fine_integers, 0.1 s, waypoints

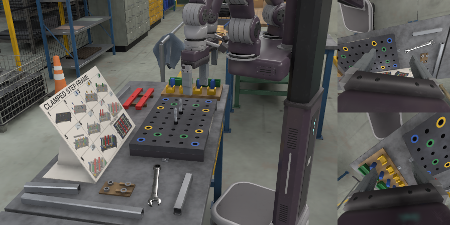R 280 55 168, 0 0 -100, 0 100 0, 94. L 67 548 255, 0 0 -100, 0 100 0, 94. Base. Camera -473 1485 643, 52 -75 -40, -83 -56 -3
28030,5541,16787,6,-31410,33,9400,6747,54763,25546,-3,-31410,14,9400,0,0,0

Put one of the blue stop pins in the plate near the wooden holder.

28055,5542,13781,5,-31415,16,9400,6743,54757,22529,-2,-31412,10,9400,0,0,0
